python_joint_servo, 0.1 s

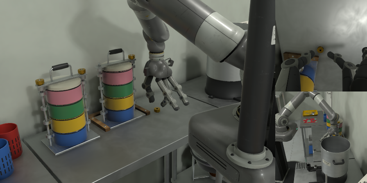R joints -53 51 -63 111 37 67 104, 565 42 57, -1 0 -100, -94 -33 1, 40, tips 0 -33 176, 30 124 157, 0 31 178, -30 125 157. Torso joints 674. Camera -450 570 559, 85 -37 -38, -41 -91 -4
arm.servo_j([-0.917, 0.888, -1.106, 1.930, 0.653, 1.171, 1.822])
arm.gripper.move(0.040)
arm.move_thumb(0.000, -0.033, 0.176)
arm.move_index(0.030, 0.124, 0.157)
arm.move_middle(0.000, 0.031, 0.178)
arm.move_ring(-0.030, 0.125, 0.157)
torso.move(0.674)

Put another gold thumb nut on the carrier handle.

arm.servo_j([-0.913, 0.896, -1.096, 1.936, 0.675, 1.154, 1.816])
arm.move_ring(-0.030, 0.124, 0.157)
